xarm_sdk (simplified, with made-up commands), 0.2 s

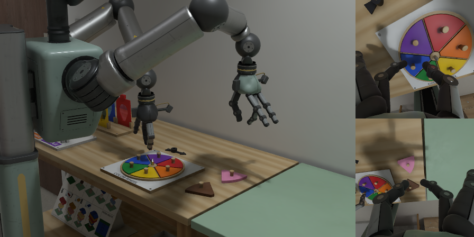R 562 -249 218, 0 1 -100, 21 -98 0, 24, tips 0 -21 144, 23 103 129, 0 20 147, -23 103 129. L 359 36 84, 2 0 -100, -23 -97 0, 32, tips 0 26 145, 23 -103 129, 0 -24 147, -23 -102 129. Base. Camera -364 -1404 664, 48 82 -29, 86 -51 0
right.set_servo_cartesian([562.2, -249.3, 218.0, -179.7, 0.0, 12.3])
right.set_gripper_position(159)
right.move_thumb(0.0, -21.5, 144.4)
right.move_index(23.0, 102.5, 129.1)
right.move_middle(0.0, 19.8, 146.5)
right.move_ring(-23.0, 102.6, 129.1)
left.set_servo_cartesian([359.0, 36.1, 84.5, -179.9, -1.0, -13.4])
left.set_gripper_position(218)
left.move_thumb(0.0, 25.9, 145.4)
left.move_index(23.0, -102.5, 129.1)
left.move_middle(0.0, -24.2, 147.0)
left.move_ring(-23.0, -102.2, 129.2)
base.move(0.0, 0.0, 0.0)

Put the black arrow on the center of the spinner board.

right.set_servo_cartesian([562.2, -249.7, 218.0, -179.8, 0.0, 12.3])
right.set_gripper_position(162)
right.move_thumb(0.0, -21.9, 145.0)
right.move_index(23.0, 103.2, 129.3)
right.move_middle(0.0, 19.7, 147.0)
right.move_ring(-23.0, 103.2, 129.3)
left.set_servo_cartesian([416.1, 64.3, 84.9, -179.9, -0.4, -30.9])
left.set_gripper_position(222)
left.move_thumb(0.0, 26.3, 145.3)
left.move_index(23.0, -102.0, 129.4)
left.move_middle(0.0, -24.4, 146.9)
left.move_ring(-23.0, -101.4, 130.2)
base.move(0.1, 0.0, 0.0)
